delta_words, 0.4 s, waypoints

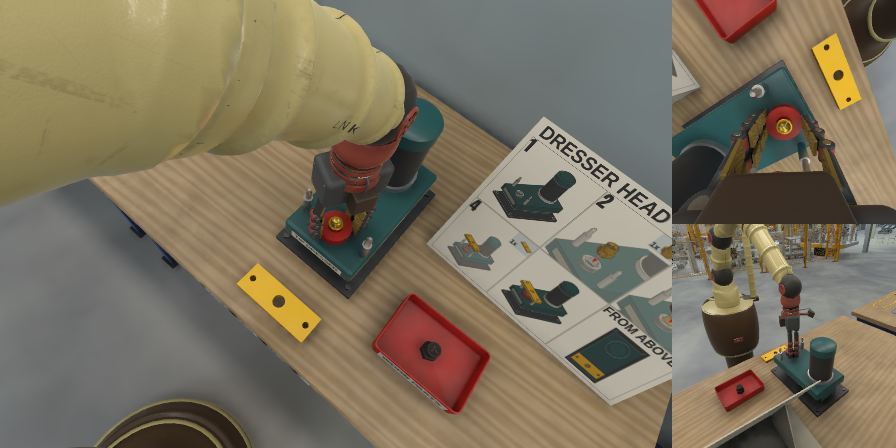R 71 538 262, 0 100 1, -93 0 -37, 54. Camera 1514, 12 89 43, 99 -13 0

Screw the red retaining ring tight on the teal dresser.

R near 1 cw 6 close 11
